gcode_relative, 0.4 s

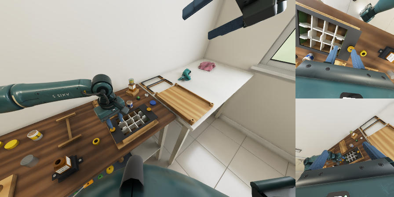R 402 -177 479, 69 50 -52, 32 -86 -40, 110. L 407 111 108, 0 -1 -100, -61 79 -1, 42. Base. Camera 113 -9 500, 75 -8 -66, -11 -99 0

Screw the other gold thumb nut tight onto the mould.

T2 G91 G1 X-10.4 Y16.6 Z-18.0 A-0.3 B-0.1 C4.1 S42.2
